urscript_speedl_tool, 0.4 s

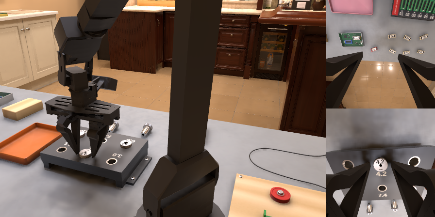R -159 317 493, 0 100 -2, -94 0 34, 38. L -741 131 912, 2 100 0, -94 2 35, 66. Camera 370, 0 41 91, 100 -1 0

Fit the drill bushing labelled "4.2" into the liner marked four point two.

speedl(in_tool([0.001, -0.004, -0.011, 0.02, 0.02, 0.00]), a=5) # right
rq_move(108) # right
speedl(in_tool([0.000, 0.000, 0.000, 0.00, 0.00, 0.00]), a=5) # left
rq_move(0) # left
